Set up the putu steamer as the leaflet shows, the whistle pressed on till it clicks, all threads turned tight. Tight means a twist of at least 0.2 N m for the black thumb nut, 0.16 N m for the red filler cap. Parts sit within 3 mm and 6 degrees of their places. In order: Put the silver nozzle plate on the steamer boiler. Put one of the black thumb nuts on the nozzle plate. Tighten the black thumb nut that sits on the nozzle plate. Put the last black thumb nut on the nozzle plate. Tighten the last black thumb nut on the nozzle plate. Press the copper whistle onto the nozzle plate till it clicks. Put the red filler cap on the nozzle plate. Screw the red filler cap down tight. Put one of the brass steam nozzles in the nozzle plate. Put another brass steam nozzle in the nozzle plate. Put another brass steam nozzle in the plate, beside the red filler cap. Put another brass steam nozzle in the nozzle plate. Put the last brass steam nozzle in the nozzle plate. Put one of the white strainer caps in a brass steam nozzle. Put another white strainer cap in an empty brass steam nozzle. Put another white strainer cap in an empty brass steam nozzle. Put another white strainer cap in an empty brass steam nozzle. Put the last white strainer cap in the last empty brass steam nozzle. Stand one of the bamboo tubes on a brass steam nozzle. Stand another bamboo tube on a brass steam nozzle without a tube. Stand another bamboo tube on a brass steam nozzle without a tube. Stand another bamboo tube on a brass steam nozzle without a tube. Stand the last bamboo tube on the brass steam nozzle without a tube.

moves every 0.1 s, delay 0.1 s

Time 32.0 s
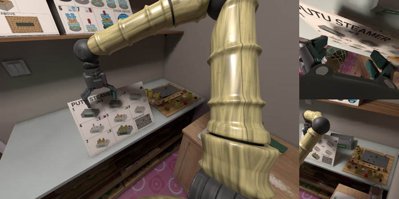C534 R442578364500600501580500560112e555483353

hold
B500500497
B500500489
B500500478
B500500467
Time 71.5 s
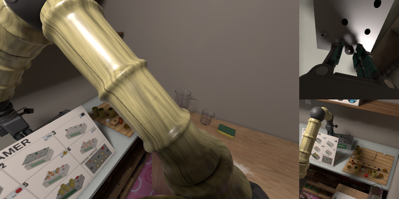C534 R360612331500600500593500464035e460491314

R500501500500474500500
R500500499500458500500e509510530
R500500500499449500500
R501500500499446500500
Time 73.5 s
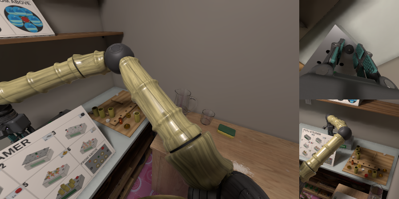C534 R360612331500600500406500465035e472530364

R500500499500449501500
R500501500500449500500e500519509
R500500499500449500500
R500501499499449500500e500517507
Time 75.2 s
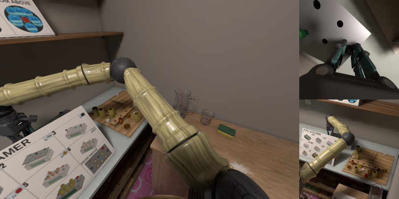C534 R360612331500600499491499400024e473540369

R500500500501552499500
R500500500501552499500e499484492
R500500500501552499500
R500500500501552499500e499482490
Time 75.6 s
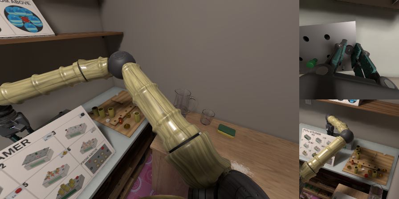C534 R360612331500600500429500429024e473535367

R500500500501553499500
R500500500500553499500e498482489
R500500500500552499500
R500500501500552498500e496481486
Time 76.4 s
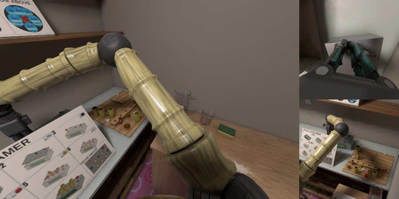C534 R360612330500600500439500579024e471516354

R500500501501552499500
R500500501501552499500e495479478
R500500501501552499500
R500500501501552499500
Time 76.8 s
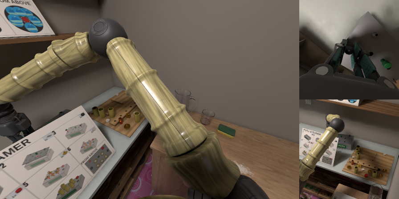C534 R360612331500600500505500600023e469509348

R500500501501553499500e493480472
R500500501501553499500
R500500501501552499500
R500500501501552499500e490484467
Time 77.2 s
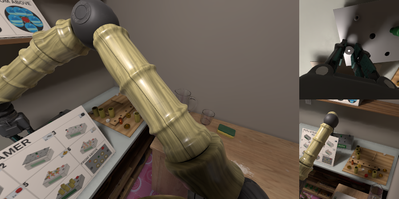C534 R360612330500600499575501566023e466500336

R500500501501552499500
R500499502501552499500e488486464
R500499502501551498500
R500499502501534499500
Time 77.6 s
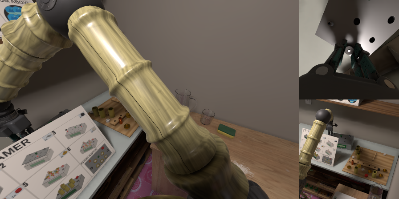C534 R360612330499600499600501492023e463493322

R500499502501513499500
hold
R500499502501500500500
hold
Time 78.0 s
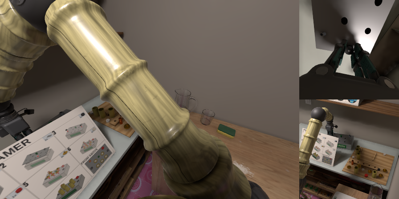C534 R360612330500600499592499462023e460492315

R500500500500500500500
hold
hold
hold
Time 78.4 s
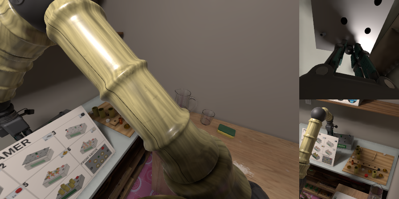C534 R360612330500600499592500461023e460491315

R500500500500500500500
hold
hold
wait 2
R500500500500499500512
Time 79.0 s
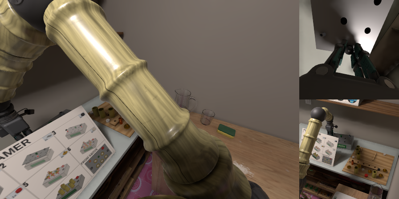C534 R360612330500600499592500460023e460491315

R500499501501498500500
R500499502
hold
R500500499500496500500
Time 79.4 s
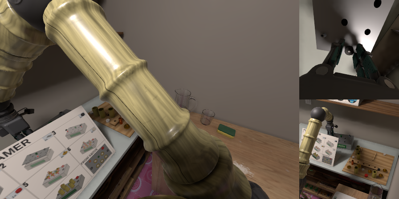C534 R360612331500600500592500461035e460491314

R500500499500489500500
R500500499500477500500
R500500500500461500500e508509528
R500500500500450500500
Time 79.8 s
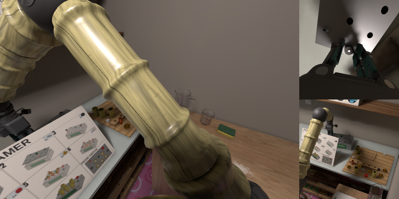C534 R360612331500600500599500487035e461492318

R500501501499447500500
R500500499499447500500e510517535
R500500499500447500500
R500500500500446501500e509520532
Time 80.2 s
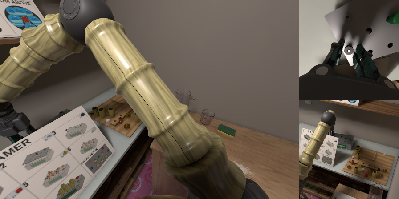C534 R360612331500600500571499570035e466500335

R500500499499446501500
R500500500499446500500
R500500500500446500500e505522525
R500500499500446501500
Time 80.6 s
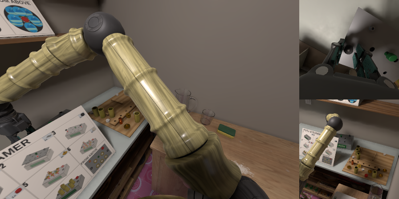C534 R360612331500600500496500600035e469510348

R500501499500446501500e505523523
R500500499500447500500
R500500500500447500500e503522518
R500500499499446500500
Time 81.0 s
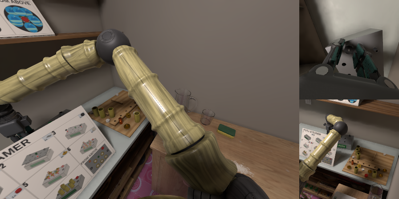C534 R360612331500600500424500565035e471519357

R501501500499446500500e502521515
R500500500500446501500e502521515
R499500499500446501500
R500500499500447500500e501519511
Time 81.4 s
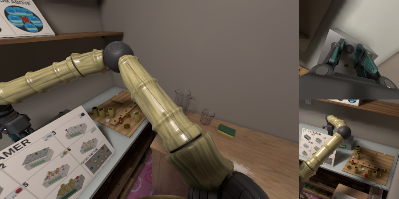C534 R360612331500600500400500498035e472526362

R500500500500448500500
R500500500499448501500e501518509
R500500499499448501500
R500500499500449501500e500517508
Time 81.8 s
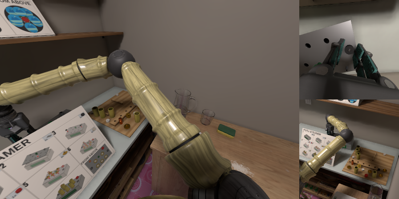C534 R360612331500600500439500421035e473535367

R500500500500449500500
R500501500500452500500e500515506
R500500500500465500500
R500500500500480500500
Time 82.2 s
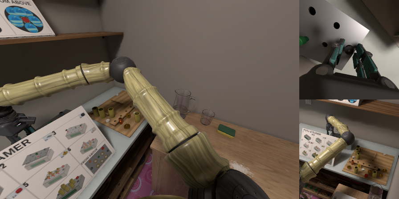C534 R360613331500600500502500400035e472542370

R500500499500490500500
hold
hold
R500500500500501500483
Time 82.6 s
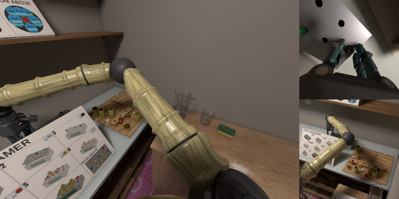C534 R360613331501600500511500401035e472542370

hold
hold
hold
R500500500500505500500
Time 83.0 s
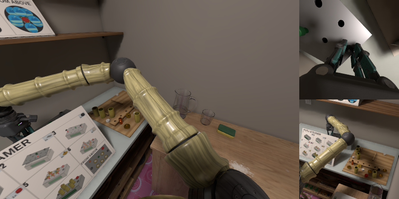C534 R360613331501600500510500401023e472542370

R500500500500524500494e501496499
R500500500500543500500
R500500500500551500500e500486494
R500500500501553499500e500486494
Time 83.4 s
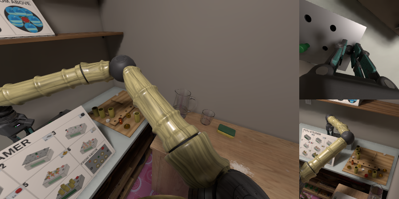C534 R360613331500600500466500406023e472539369

R500500500500552499500
R500500500500552499500e499482491
R500500500501552499500e499483490
R500500500501552499500
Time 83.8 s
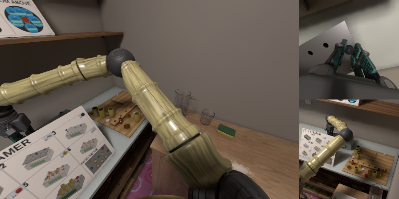C534 R360612331500600499405499468023e472531365

R500500500501553499500e497481488
R500499500501553498500
R500499501500552498500e497480486
R500499500501552499500e497480485
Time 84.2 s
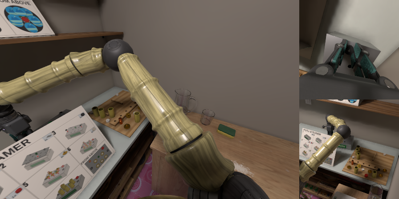C534 R360613331500600499411500546023e472522360

R500499500501552499500
R500499501501552499500e496479482
R500499501501553499500
R500499501500553499500e494479479
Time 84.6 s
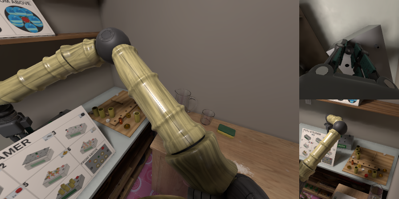C534 R360613331500600500462500592023e471516354

R500499501500552499500
R500499501501552499500e493480475
R500499501501552499500
R500499501501552499500
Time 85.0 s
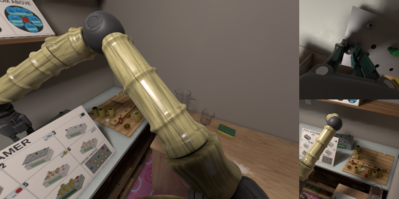C534 R360613330500600500548501588023e468504342

R500499501501553499500e491481470
R500499501501553499500
R500499501501552499500
R500499502501552499500e489484466
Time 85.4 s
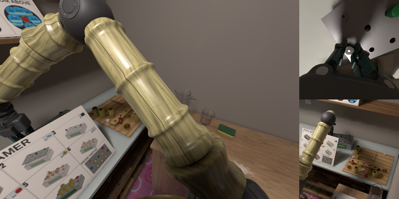C534 R360613330500600499594501535023e465498332

R500499502501552499500
R500499502501547499500
R500499502501528499500e493495479
R500499502501509499500
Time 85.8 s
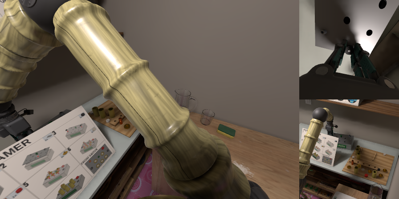C534 R361613331500600499593500463023e461492317

hold
hold
R500500500500500500500
hold
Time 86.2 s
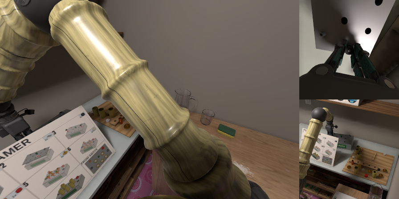C534 R360613330500600499592500461023e461492316

hold
hold
R500500500500499500513
R500499501
R500498502501500499500
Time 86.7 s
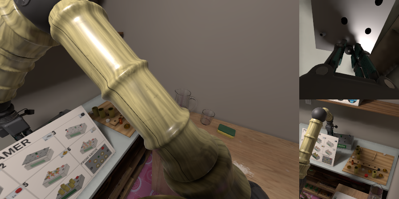C534 R360613330500600499592500462036e461492316

hold
R500500500500499500500
R500500500500493500500
R500500500500485500500
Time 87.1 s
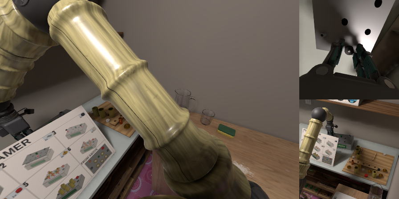C534 R360612331501600500594499466036e461492316

R500500499500469501500
R500500499500454501500e510511532
R500500500500448500500
R500501500500447500500
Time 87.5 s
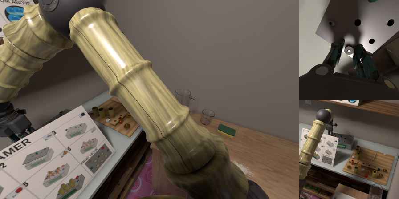C534 R360612331500600500596500526036e464496328

R500500499499446500500e509519534
R500500499499446500500
R500500501500447500500e508521531
R500500499500446501500
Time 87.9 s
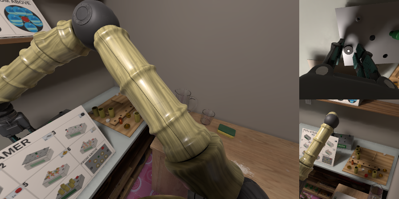C534 R360612331500600500555500584036e467502338

R500500499499446501500
R500500500500446500500e505522524
R500501500500446500500
R500501499500447500500e504522520
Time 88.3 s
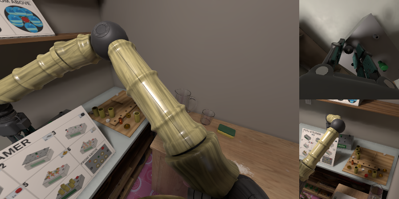C534 R360613331500600500466500594036e470514352

R500500499500446501500
R500500500499447501500e503522517
R500500499499447500500
R500500499500446500500e502521514
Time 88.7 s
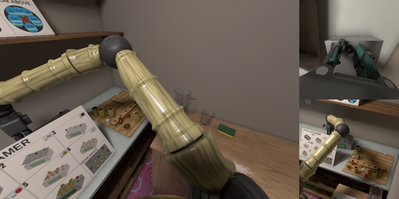C534 R360612331500600500408500539036e472523360

R500500499500446501500
R500501500500446501500e501520512
R500500500500447500500
R500500500500449500500e500518509
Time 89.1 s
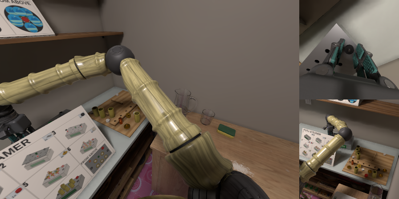C534 R360612331500600500405500468036e472530364

R500500499500449500500
R500500500499449501500e501519509
R500500499499449501500
R500500500500449501500e500515506
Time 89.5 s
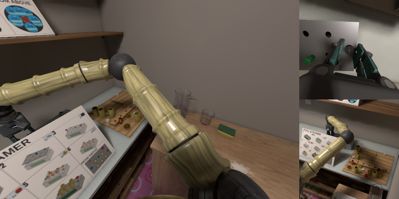C534 R360612331500600500455500411036e473537368

R500500499500458500500
R500500500500472500500
R500500500500485500500e500505502
hold
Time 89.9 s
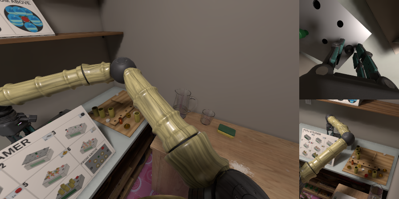C534 R360612331500600500508500400036e473542370

R500501500500499500500
R500500500500500500482
hold
hold
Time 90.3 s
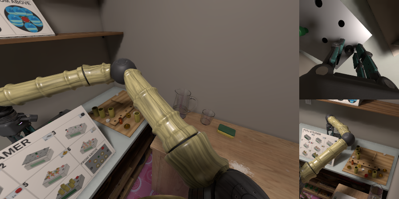C534 R360613331500600500511500401031e473543370

R500500500
hold
R500500500500514500495
R500500500500534500500e499490496
R500500500501547499500e499489495
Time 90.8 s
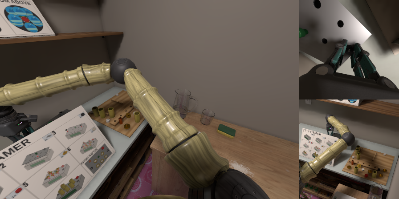C534 R360613331500600500495500400022e473541370

R500500500501550499500
R500500500501551499500e499485493
R500500500501553499500
R500500500501553499500e499482491
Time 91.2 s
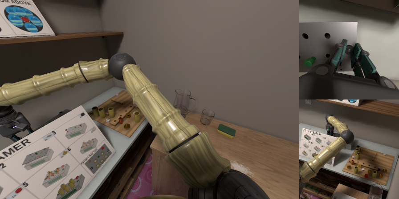C534 R360613331500600500434500425022e473537368

R500500500501552499500
R500500501501553499500e498481489
R500500501501553499500
R500500501501553499500e497481487
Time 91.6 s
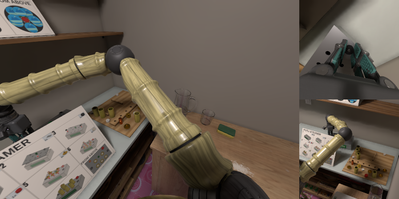C534 R360613331500600500400500496022e472529364

R500500501501553499500
R500500501500553499500e496479484
R500500501500553499500
R500500501501553498500e495479481
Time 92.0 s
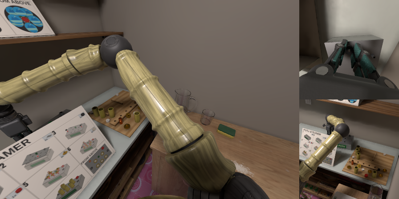C534 R360613331499600500428500570022e471520358

R500500501501553498500
R500500501501554499500e495479478
R500500501501554499500
R500500501501553499500e494478474
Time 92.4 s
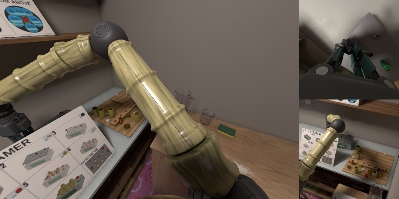C534 R360613331500600500501500600022e470511350

R500500501501553499500
R500500501501553499500e492479471
R500500501501553499500
R500499501501553499500e491482467
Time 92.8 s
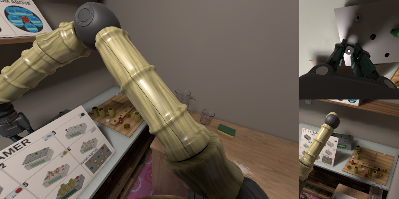C534 R360613330500600499573501568022e467502338

R500499501501554499500
R500499501501554499500e489484463
R500499502502553498500
R500499502502543498500e489490468
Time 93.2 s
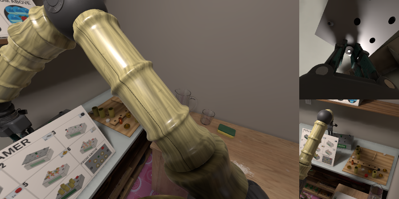C534 R360613330499600499600501493022e463494324

R500499502501522499500
R500499502
hold
hold
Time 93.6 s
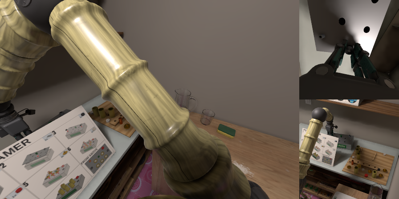C534 R360613330500600499589499455022e461492316

R500500500500500500500
hold
hold
hold
R500500500500499500513
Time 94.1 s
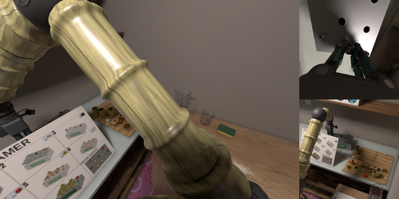C534 R360613330500600499589499454022e461492316

R500499501
R500499502
R500499501501500500500
R500500500501498500500
